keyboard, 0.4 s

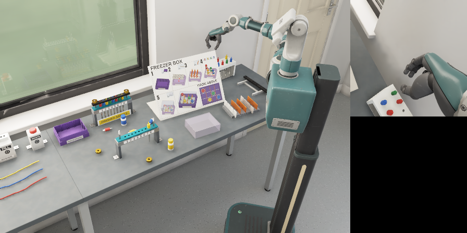R 236 937 1937, -8 100 4, -90 -9 43, 25, tips 15 27 125, 24 67 126, 7 67 125, -10 40 66, -21 39 59. Base. Camera 1163, 0 61 80, 100 -1 0

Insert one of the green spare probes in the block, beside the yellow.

> d14 f56 w14
